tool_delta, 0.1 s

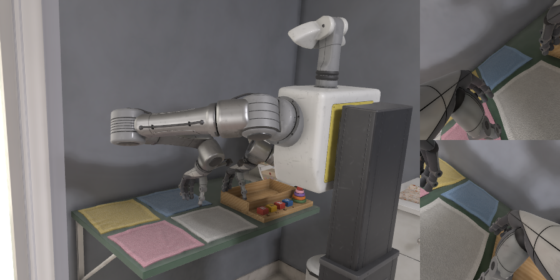R 123 558 1532, 0 100 -1, -60 1 80, 99, tips 9 -6 134, 24 108 136, 7 110 135, -11 110 131. L -32 547 1416, 0 100 0, 60 0 -80, 55, tips 13 -16 134, 25 -87 136, 6 -87 135, -11 -87 131. Base. Camera 669, 1 22 98, 100 -4 0

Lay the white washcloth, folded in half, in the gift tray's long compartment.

R500501511499500500483t502510500i500490500m500489500r500489500 L500500514501500500501t500500500i500500500m500500500r500500500 B500500500
